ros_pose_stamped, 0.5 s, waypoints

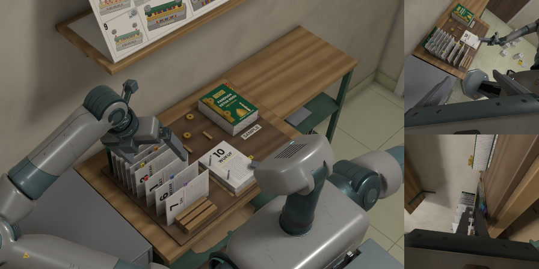R 437 -315 49, 83 55 0, 0 1 -100, 14. L 416 85 418, -4 -45 -89, -74 -59 33, 128. Base. Camera -319 632 1512, 49 -46 -74, -65 -76 5
right_pose: {position: {x: 0.4367, y: -0.3149, z: 0.0492}, orientation: {x: -0.621, y: 0.336, z: -0.332, w: 0.625}}
right_gripper: {position: 0.0135}
left_pose: {position: {x: 0.4157, y: 0.0851, z: 0.4185}, orientation: {x: 0.888, y: -0.397, z: 0.076, w: 0.218}}
left_gripper: {position: 0.1280}
base: {forward: 0.0000, left: 0.0000, turn_left: 0.000}

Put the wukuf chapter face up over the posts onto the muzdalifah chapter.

right_pose: {position: {x: 0.4046, y: -0.3363, z: 0.0519}, orientation: {x: -0.621, y: 0.335, z: -0.333, w: 0.626}}
left_pose: {position: {x: 0.4158, y: 0.0854, z: 0.4178}, orientation: {x: 0.889, y: -0.396, z: 0.075, w: 0.218}}
